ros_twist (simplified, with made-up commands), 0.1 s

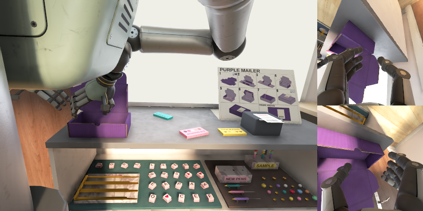R 425 51 832, 36 49 -79, -57 79 22, 89, tips 0 -56 145, 23 51 146, 0 51 146, -23 51 146. L 504 198 840, 36 -52 -77, 72 69 -13, 35, tips 0 27 145, 23 -26 146, 0 -26 147, -23 -26 147. Base. Camera -163 -166 1029, 96 -4 -28, -4 -100 4

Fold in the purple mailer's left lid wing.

right_twist: {linear: {x: 0.093, y: -0.042, z: -0.011}, angular: {x: -0.69, y: 0.83, z: -0.81}}
right_gripper: {position: 0.079}
right_thumb: {thumb_x: 0.000, thumb_y: 0.016, thumb_z: -0.005}
right_index: {index_x: 0.000, index_y: 0.000, index_z: 0.000}
right_middle: {middle_x: 0.000, middle_y: 0.000, middle_z: 0.000}
right_ring: {ring_x: 0.000, ring_y: 0.000, ring_z: 0.000}
left_twist: {linear: {x: -0.006, y: 0.060, z: 0.020}, angular: {x: -0.03, y: -0.56, z: -1.25}}
left_gripper: {position: 0.035}
left_thumb: {thumb_x: 0.000, thumb_y: 0.000, thumb_z: 0.000}
left_index: {index_x: 0.000, index_y: 0.000, index_z: 0.000}
left_middle: {middle_x: 0.000, middle_y: 0.000, middle_z: 0.000}
left_ring: {ring_x: 0.000, ring_y: 0.000, ring_z: 0.000}
cmd_vel: {linear: {x: 0.000, y: 0.000}, angular: {z: 0.00}}
